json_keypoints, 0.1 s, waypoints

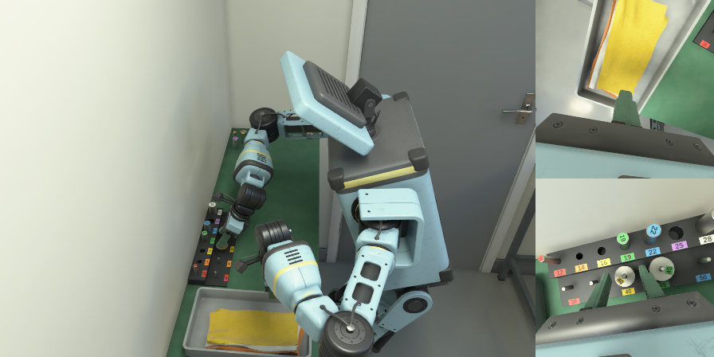R 493 14 54, 49 0 -87, -1 -100 0, 49. L 304 309 152, 0 0 -100, 17 -99 0, 0. Base. Camera 244 1122 1148, 7 -79 -60, -100 -9 0
{"right": {"points": [433.8, 14.0, 158.6, 492.8, 48.4, 54.1, 492.3, -20.5, 53.9]}, "left": {"points": [304.2, 309.5, 272.3, 305.9, 299.5, 152.4, 302.6, 319.3, 152.3]}, "base": [0.0, 0.0, 0.000]}

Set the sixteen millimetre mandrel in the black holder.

{"right": {"points": [428.5, -3.5, 196.5, 487.8, 30.5, 92.0, 487.2, -38.4, 92.0]}, "left": {"points": [304.5, 309.4, 272.4, 305.9, 299.4, 152.4, 302.6, 319.1, 152.4]}, "base": [0.0, -0.2, -0.001]}
